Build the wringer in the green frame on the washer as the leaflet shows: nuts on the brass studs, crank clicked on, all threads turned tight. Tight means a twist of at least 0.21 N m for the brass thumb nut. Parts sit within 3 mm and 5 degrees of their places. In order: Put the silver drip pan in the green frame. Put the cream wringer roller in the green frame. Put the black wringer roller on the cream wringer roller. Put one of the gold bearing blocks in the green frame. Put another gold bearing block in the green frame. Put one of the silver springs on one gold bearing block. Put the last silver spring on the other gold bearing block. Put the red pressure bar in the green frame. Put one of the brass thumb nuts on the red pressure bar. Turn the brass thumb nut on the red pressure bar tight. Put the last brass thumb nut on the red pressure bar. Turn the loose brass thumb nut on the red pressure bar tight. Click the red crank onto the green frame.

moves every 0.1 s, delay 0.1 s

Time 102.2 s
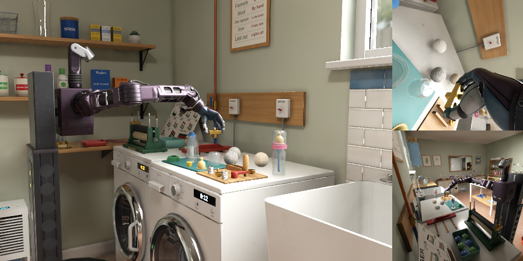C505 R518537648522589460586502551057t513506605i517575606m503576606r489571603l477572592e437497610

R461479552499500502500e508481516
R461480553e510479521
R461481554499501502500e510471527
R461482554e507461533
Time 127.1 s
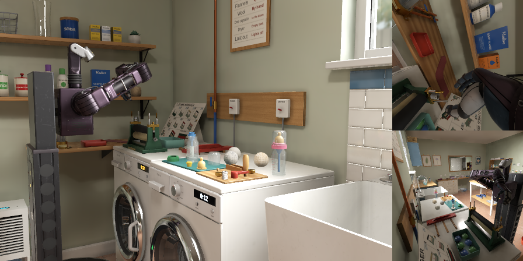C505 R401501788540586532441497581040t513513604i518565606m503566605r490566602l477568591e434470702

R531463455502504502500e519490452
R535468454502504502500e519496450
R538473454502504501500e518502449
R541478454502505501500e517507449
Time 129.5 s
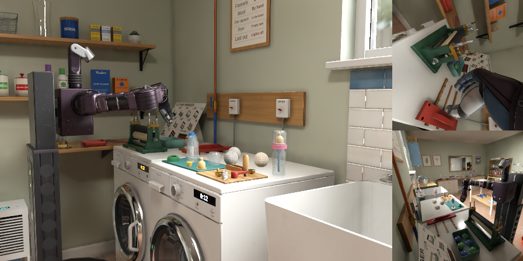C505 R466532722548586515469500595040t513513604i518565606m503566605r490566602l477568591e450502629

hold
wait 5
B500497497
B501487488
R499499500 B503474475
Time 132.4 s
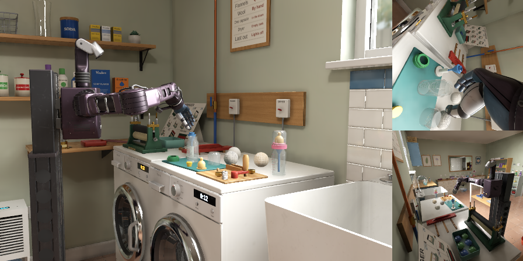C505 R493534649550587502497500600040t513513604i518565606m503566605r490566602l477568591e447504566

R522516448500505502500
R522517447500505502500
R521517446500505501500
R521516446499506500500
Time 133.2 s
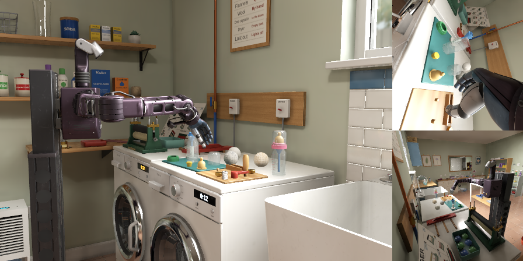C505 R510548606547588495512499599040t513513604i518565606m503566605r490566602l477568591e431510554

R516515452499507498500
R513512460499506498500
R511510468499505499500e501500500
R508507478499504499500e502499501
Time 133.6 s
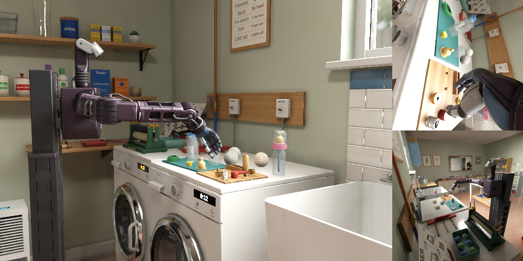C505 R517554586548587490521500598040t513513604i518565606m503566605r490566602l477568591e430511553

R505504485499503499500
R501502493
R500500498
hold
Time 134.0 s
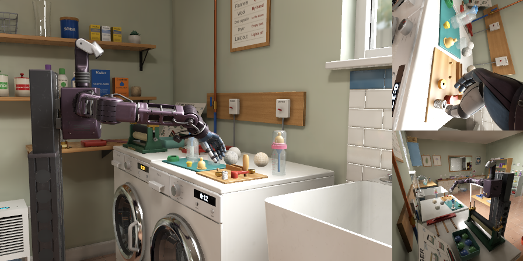C505 R520557579548587488525500597040t513513604i518565606m503566605r490566602l477568591e430511553

hold
hold
R504509500
R509518498
R512523497
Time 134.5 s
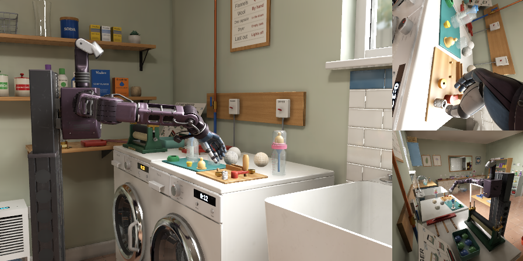C505 R521558579549586487525500597040t513513604i518565606m503566605r490566602l477568591e431511553

R512522498
R510518499
R507514499
R504508499
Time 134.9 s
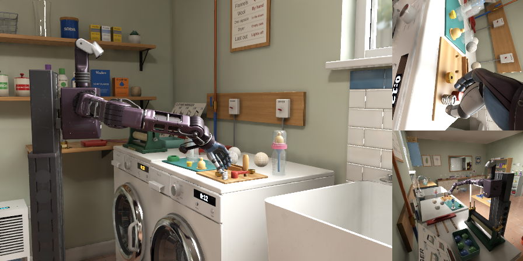C505 R526567577548587488525500597040t513513604i518565606m503566605r490566602l477568591e436515557

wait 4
R499499501
hold
hold
Rt500513500i500487500m500488500r500488500l500487500
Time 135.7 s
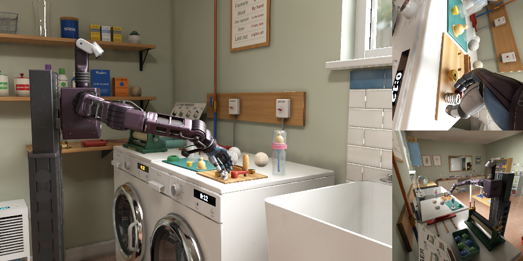C505 R527569577549587487525500597040t513513604i518565606m503566605r490566602l477568591e437516558

hold
Rt500512500i500488500m500488500r500488500l500487500
Rt500504500r500495500l500495500
Rt500499500i499497499m500501500r500494500l500494500
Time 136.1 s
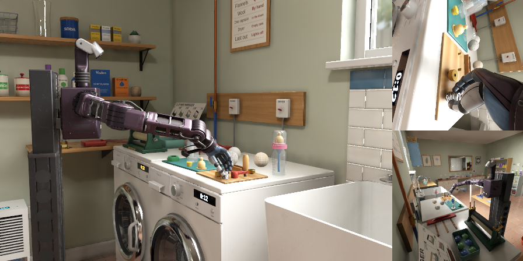C505 R527569577549587487525500597017t513524605i518554606m503554605r489554602l477555592e437516558

Rt500504498i499496498m500500499
Rt501510497i499494498m500499499
Ri500496499m500498499
Rt501507498r500498500l500499500
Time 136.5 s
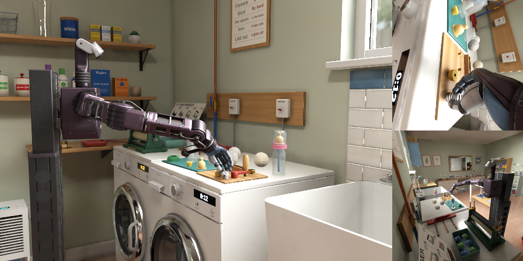C505 R527569577549587487525500597015t513525604i517552605m503554605r489549602l477550591e437516558

Ri500495499m500497500
Rt500507498m500497499
hold
hold
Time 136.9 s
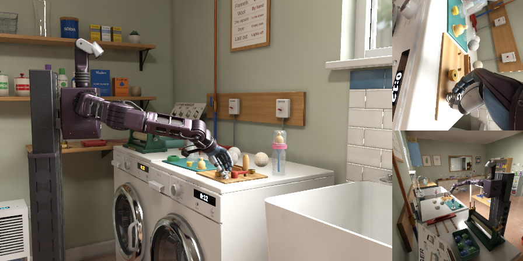C505 R527569577549587487525500597014t513526604i518552605m503554605r489547602l477549591e437516558

R499489501t500508498i500494498m500496499r500499500l500499500
R499478502
R496471508500497500500t501509498
R492470517501493500500
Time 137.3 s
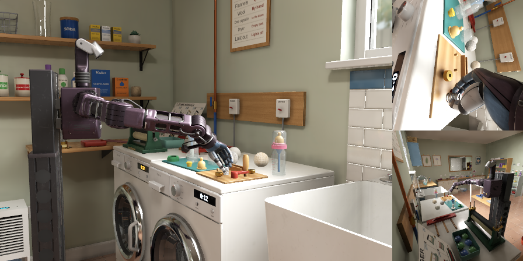C505 R527564577549587488525500597014t512525604i518551605m503553605r489546602l477548591e437515558

R486471533501490501500t501510498
R480473546500489501500t501511497i499494498m501495498e496489496
R477476555500488501500e497490497
R475479558501488501500i499493498r500499500l500499500e500492499
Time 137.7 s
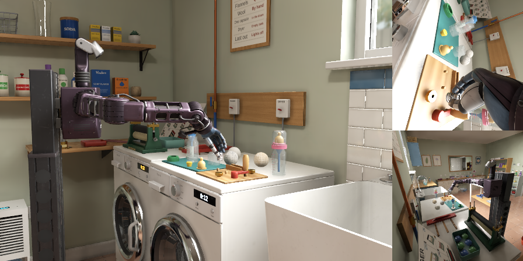C505 R521552591549587495511500599013t513526604i518551605m503553605r489546602l477548591e435511556

R474482560501488502500
R474482560501489502500
R473483561501489501500
R473483560501489501500
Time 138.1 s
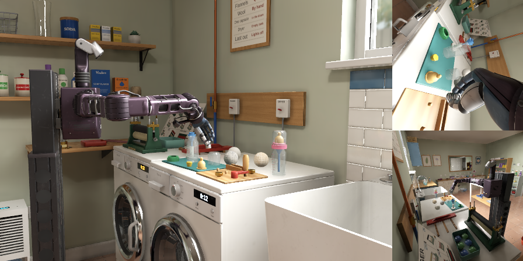C505 R510545616547588503495499600013t513526604i518551605m503553605r489545602l476547591e436509557

R472483560501489501500
R473484559501490501500e518493517
R472485559501490501500e521490520
R472484560500490501500
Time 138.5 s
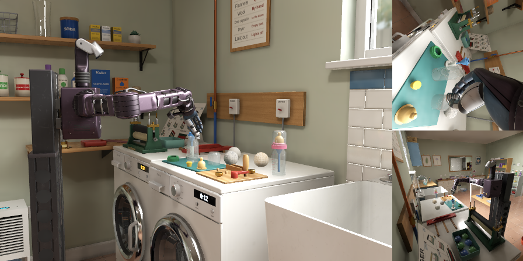C505 R500539639546588510481498598013t513526604i518551605m503553605r489545602l476547591e443507562

R471484560500491501500
R471484559501491500500
R470485558501491500500
R469485558501491500500e523487538
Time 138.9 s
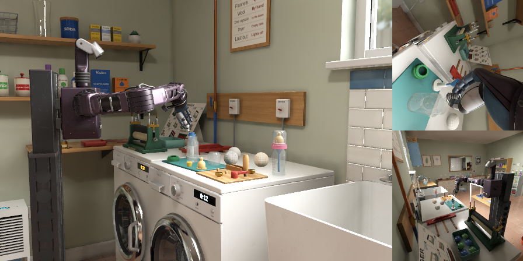C505 R488532664543589516468498595013t513526604i518551605m503553605r489545602l476547591e453503573

R469485558500492499500e521483541
R469485558500492499500e519483544
R469485558501492499500e517486549
R468485558501492499500e514486552
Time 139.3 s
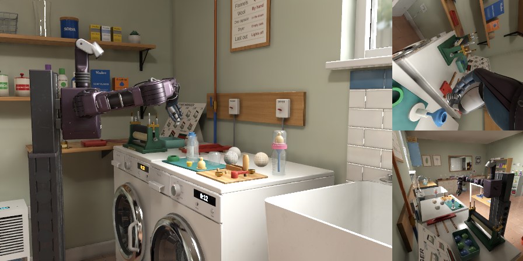C505 R476527687542589521458499591013t513526604i518551605m503553605r489545602l476547591e462497590

R467486558501493499500e510486553
R467487557500493499500e505484555
R467487557501494499500e501485556
R466488557501494498500e496485558
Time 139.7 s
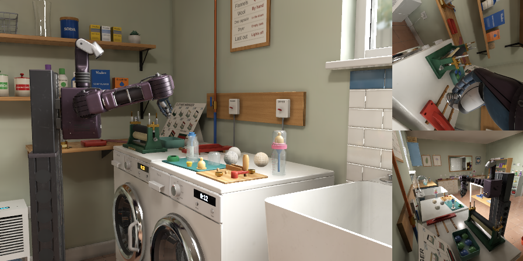C505 R463521711540588525449499586013t513526604i518551605m503553605r489545602l476547591e466490613

R466488556501494498500
R466489556501494498500t500511497i500494499m500494498
R469490551501495499500
R473492544501496499500e483491545
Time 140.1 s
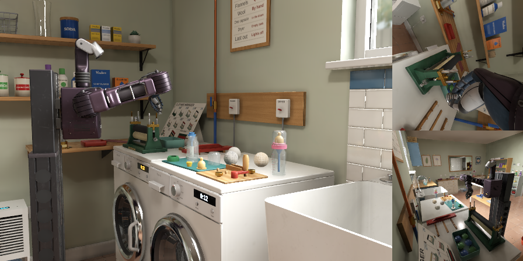C505 R450517733540587529442500581013t513526604i518551606m503553605r489545602l476547591e463485636

R479494534501496499500e484489533
R484495524t500509497i500495498m500495498e486488523
R490497515501498500500t500508498i500496498e490492515
R494498510t500507498i500497499e494497509
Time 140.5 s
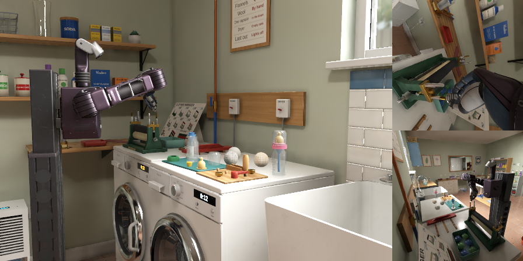C505 R442515746539587531438500579013t512526604i518550606m503553605r489545602l476547591e457481651

R497499505t500508498e497499505
Rt500511497i499495499e499500502
R499499500500500499500
Ri499494498m501494498r500499500l500499500
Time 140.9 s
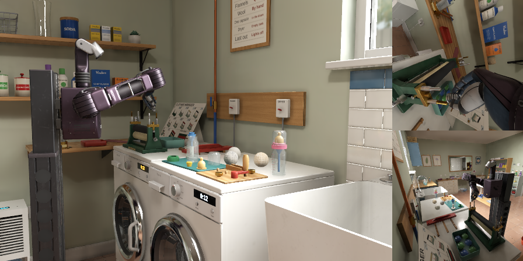C505 R441514748539587531438500578013t512526604i518550606m503553605r489545602l476547591e455480653

Rt500510498
Rt500509498i500495499
Rt500508498i500496499
Rt500507498i500497499m500496498
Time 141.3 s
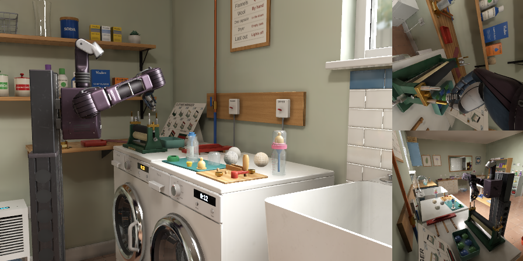C505 R441514748539586531438500578013t512525605i518550606m503553605r490544602l476546591e455480654

Rt500505498i499498499
Rt500504499m500497499
hold
Rt501508498i500497499
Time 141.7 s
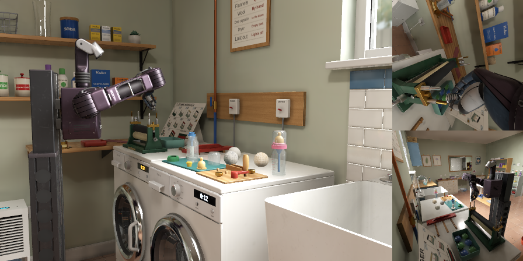C505 R441514748539586531438500578014t512524605i518550606m503553605r490544602l476546591e455480654

Rt501512497i500496499m500496499
R499500499t501511497
hold
Rt500507498
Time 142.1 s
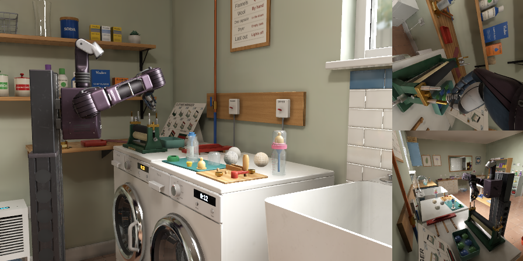C505 R441514748539586531438500578013t512526604i518550606m503553606r489544602l476546591e455480653

Rt500506499i500496499
Rt500505499i500497499
Rt500505499
R498503499t500504499m501497499
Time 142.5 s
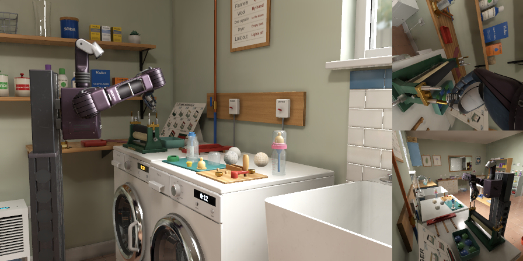C505 R441514748539586531438500578014t512525605i518550606m503553606r489544602l476546591e455480653

R496508498500499501500t500503499i500498500
R496512498
R497515499500500500500m500498499
R499516500i499499499
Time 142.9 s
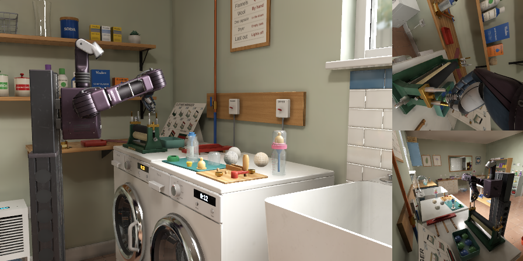C505 R440518748539587532437500578015t512524605i518550606m503553606r489544602l476546591e456482653

R499516500
R499516500
R499516500t501507499i500497499m500497499
R499516500t501512497i500495499
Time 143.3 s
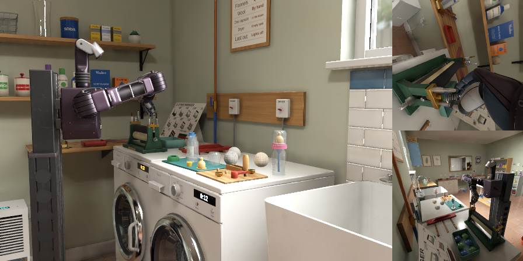C505 R440525748539587531438500578015t512524605i517550606m503553605r489544602l476546591e457485653

R499515500t502513497m500496499
R498513500t501510497
R499512500t500507498
R499509500t500505499i500496499
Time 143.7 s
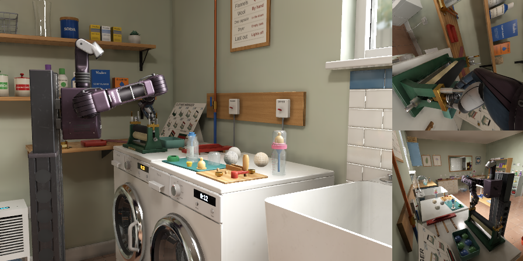C505 R440531748539587531437500578013t513526604i518551606m503553606r489544602l476546591e458488653

R499505500t499504499i500497499m501496498
Rt500503499
Ri499499499m501498499
Rt500503499
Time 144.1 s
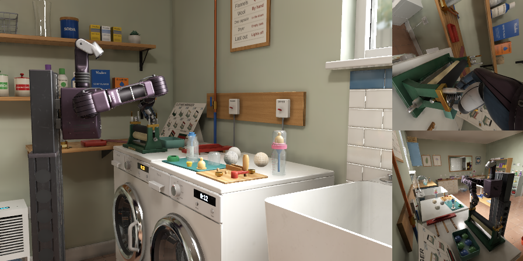C505 R440532747539587531438500578014t512524605i518550606m503552605r489544602l476546591e458489653

Ri500499500
Rt500501500m500499500
Rt500499500i501501500m500501500r500501500l500501500
Rt500497500i500503500m500503500r500504500l500504500
Rt500495500i500505500m500505500r500505500l500506500
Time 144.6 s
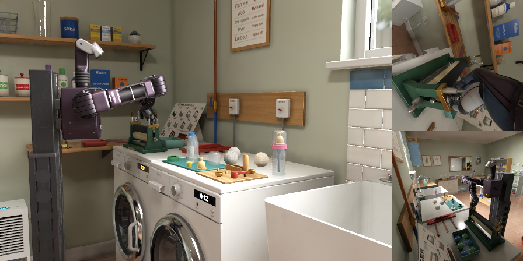C505 R440532747539587531437500578015t512523605i518550606m503553606r489545602l476546591e458489654

Rt500491500i500512500m500509500r500514500l499512501
Rt500495500i500509500m500507500l500514500
Rm500504500r500511500l501510500
Rr500506500l501506500
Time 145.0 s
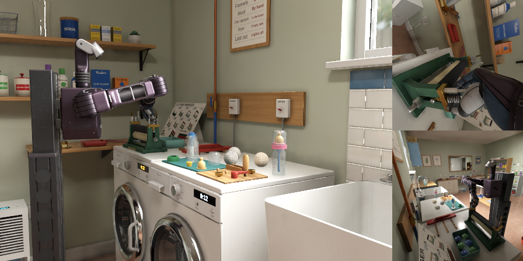C505 R440533747539587531437500578031t512516605i518560606m503561606r489556602l476557592e458489654

hold
hold
hold
R495491497t500496500i500505500m500505500r500505500l500505500
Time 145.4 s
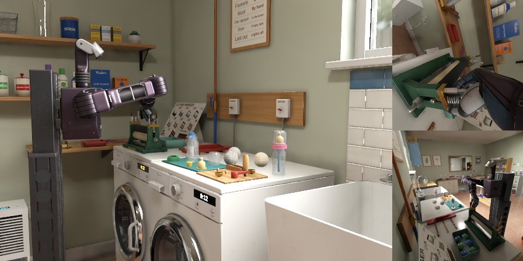C505 R440532748539587531437500578033t512516604i518562606m503562606r489562602l477563592e458489654

R491481493t500484500i500517500m500517500r500516500l500516498e498484495
R488472488500501500500t500478500i499521500m500522500r500521500l500520495e497477491
R490469483499503501500i499517499r500518500
R499468470498507502500m500509499
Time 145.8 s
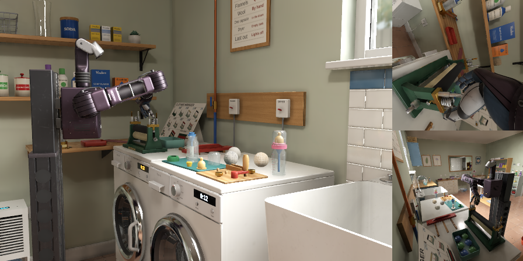C505 R437525744539587531438500579067t512500605i518579606m503580606r489579602l476580590e457484652

R510470456498509503500
R523478447498510503500e509485448
R532488445498510503500e510494444
R537497445497510503500e509503443
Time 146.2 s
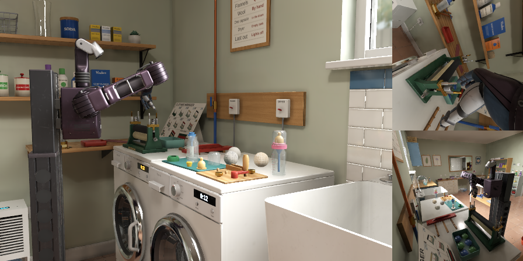C505 R442514726539589524448499586078t512494604i517584605m503585605r489585602l477582589e459476637

R539502446497509503500e507509444
R541506447497509503500e505514444
R542508448498509503500e501516447
R542511449498509503500e498518450
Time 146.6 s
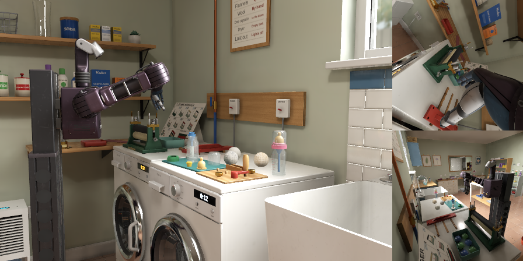C505 R458515704538591517460500591078t512494604i517584605m503585605r489585602l477582589e462479614

R542513449498510503500e495519453
R542514450498510503500e493520457
R542515451498510503500e491519462
R542515452498510503500e489516465
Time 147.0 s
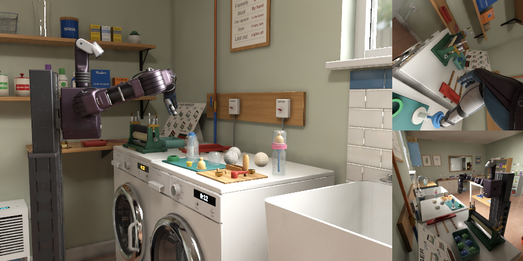C505 R476520683536593511472500596078t512494604i517584605m503585605r489585602l477582589e461487594

R542516452498510503500
R541517451498510502500
R540518452499510502500
R541518451499511502500
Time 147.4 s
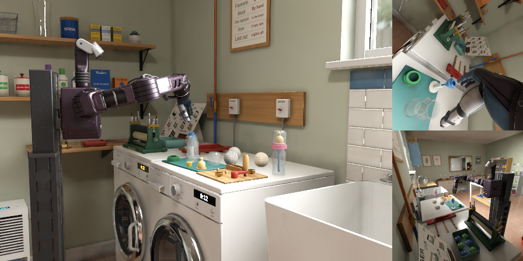C505 R493527663533594504486501599078t512494604i517584605m503585605r489585602l477582589e456494581

R541518451499511502500
R539519451499511502500e492510487
R539520451500511502500e494509490
R539519451500511501500e495509493
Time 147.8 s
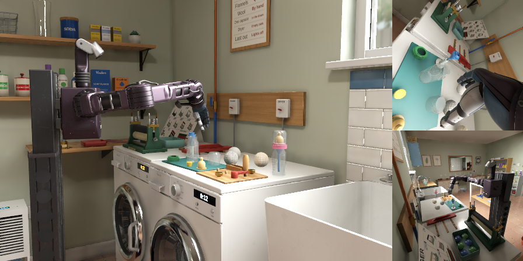C505 R510535642529596499501501600078t512494604i517584605m503585605r489585602l477582589e453500574

R537520452500511501500e500511498
R534519454500511501500e501511500
R531517457500510501500e504507504
R525514464500509501500
